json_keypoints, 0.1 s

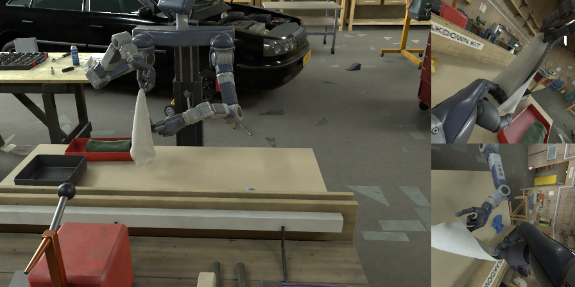R 582 -105 1195, 65 -3 -76, -16 97 -18, 0, tips 14 44 124, 25 44 124, 4 50 125, -10 43 56, -22 42 51. L 537 -83 1014, -30 -89 -34, -95 31 1, 29, tips 15 -25 124, 23 -69 125, 6 -69 125, -10 -40 66, -21 -39 60. Base. Camera 2263 274 1744, -90 -4 -43, -4 100 -1
{"right": {"points": [503.8, -101.3, 1285.5, 584.0, -114.8, 1196.7, 580.8, -95.4, 1193.1], "thumb": [13.8, 44.5, 124.1], "index": [24.6, 44.1, 123.6], "middle": [4.4, 50.5, 124.9], "ring": [-9.8, 42.6, 55.7], "little": [-22.0, 41.7, 50.9]}, "left": {"points": [572.0, 23.8, 1054.9, 513.5, -75.8, 1014.2, 559.7, -90.9, 1013.9], "thumb": [15.0, -25.3, 124.1], "index": [23.3, -68.7, 125.2], "middle": [6.2, -69.1, 125.3], "ring": [-9.9, -40.1, 66.2], "little": [-21.3, -38.9, 59.9]}, "base": [0.0, 0.0, 0.000]}

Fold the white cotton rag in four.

{"right": {"points": [503.8, -101.2, 1285.6, 584.0, -114.6, 1196.7, 580.8, -95.2, 1193.2], "thumb": [18.8, 70.8, 110.4], "index": [19.3, 35.4, 119.1], "middle": [4.6, 38.0, 117.4], "ring": [-9.9, 42.1, 55.9], "little": [-21.6, 41.7, 50.9]}, "left": {"points": [570.7, 16.1, 1052.2, 511.9, -83.3, 1011.5, 558.2, -98.6, 1011.2], "thumb": [15.2, -24.5, 123.8], "index": [23.6, -67.8, 124.6], "middle": [6.2, -69.1, 124.7], "little": [-21.0, -39.0, 60.0]}, "base": [0.1, -0.2, 0.000]}
